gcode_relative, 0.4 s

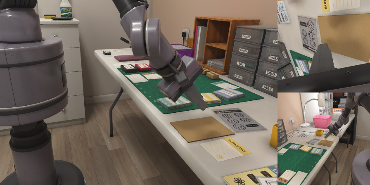R 513 -452 817, 68 4 -73, -73 -6 -68, 0. Camera 142 -926 1075, 33 87 -37, 94 -35 2

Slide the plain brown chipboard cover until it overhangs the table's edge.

G91 G1 X20.8 Y-4.4 Z-8.7 A1.0 B-1.2 C-2.8 S0.8
